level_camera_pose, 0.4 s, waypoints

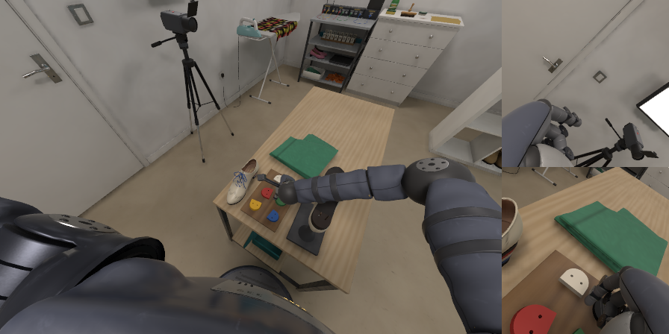R 123 654 369, -16 98 8, 44 0 90, 43, tips 16 7 125, 15 87 125, 6 44 74, -10 40 66, -22 39 60. L -294 -6 470, 22 18 96, 97 -12 -20, 72, tips 15 12 123, 15 -105 124, 6 -44 75, -10 -40 66, -21 -39 59. Camera 728, 0 79 61, 100 0 0
R531663342484598508544500590043t500500500i500500500m500500500r500500500l500500500 L426498367522518596597488480072t500500500i500500500m500500500r500500500l500500500

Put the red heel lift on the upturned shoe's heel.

R523670346484598508544500590043t501500500 L427498367i500500501m500500501r499500500l500501500
